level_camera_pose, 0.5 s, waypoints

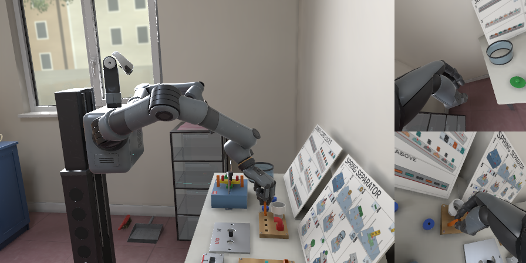R 218 506 1064, 0 100 0, 77 0 -64, 0, tips 15 38 123, 24 55 125, 6 44 70, -13 41 62. L 76 360 1622, 0 100 1, -98 0 -22, 21, tips 17 -28 123, 25 -66 125, 6 -66 125, -13 -40 67. Base. Camera 573, -1 22 98, 100 5 0
R554626516500600500577500436000t500500500i500500500m500500500r500500500 L519590655500600501402500478021t500500500i500500500m500500500r500500500 B500500500

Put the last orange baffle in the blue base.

R554623516t504514496i499485494m500500495r500501496 Li500499500m500499500
